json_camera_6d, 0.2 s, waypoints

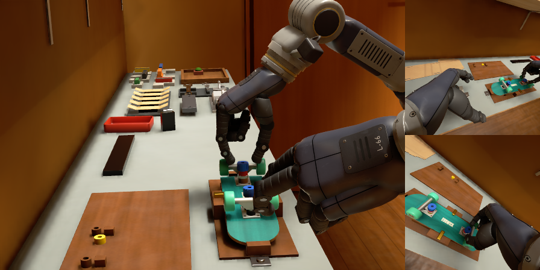R 64 32 904, 3 97 25, -100 4 -1, 13, tips 15 27 124, 15 67 126, 6 43 74, -10 40 66, -22 40 60. L 118 61 579, 0 50 87, 100 -4 2, 91, tips 15 6 124, 24 -100 125, 6 -101 125, -10 -40 66, -21 -39 59. Base. Camera 331, -3 -97 -26
{"right": {"position": [0.064, 0.032, 0.904], "rotation": [0.017, 0.246, -0.969, -0.999, 0.036, -0.008], "gripper": 0.013, "thumb": [0.015, 0.027, 0.124], "index": [0.015, 0.067, 0.126], "middle": [0.006, 0.043, 0.074], "ring": [-0.010, 0.040, 0.066], "little": [-0.022, 0.040, 0.060]}, "left": {"position": [0.118, 0.061, 0.579], "rotation": [-0.046, -0.866, 0.499, 0.999, -0.040, 0.023], "gripper": 0.091, "thumb": [0.015, 0.006, 0.124], "index": [0.024, -0.100, 0.125], "middle": [0.006, -0.101, 0.125], "ring": [-0.010, -0.040, 0.066], "little": [-0.021, -0.039, 0.059]}, "base": [0.000, 0.000, 0.000]}

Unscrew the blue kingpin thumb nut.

{"right": {"position": [0.063, 0.034, 0.905], "rotation": [-0.744, 0.193, -0.640, -0.667, -0.171, 0.725], "gripper": 0.014, "thumb": [0.015, 0.025, 0.125], "index": [0.015, 0.067, 0.125], "middle": [0.006, 0.044, 0.074], "ring": [-0.010, 0.041, 0.066], "little": [-0.022, 0.040, 0.060]}, "left": {"position": [0.117, 0.061, 0.579], "rotation": [-0.047, -0.866, 0.498, 0.999, -0.040, 0.023], "gripper": 0.091, "thumb": [0.015, 0.007, 0.124], "index": [0.024, -0.100, 0.125], "middle": [0.006, -0.101, 0.125], "ring": [-0.010, -0.040, 0.066], "little": [-0.021, -0.039, 0.060]}, "base": [0.000, 0.001, 0.000]}
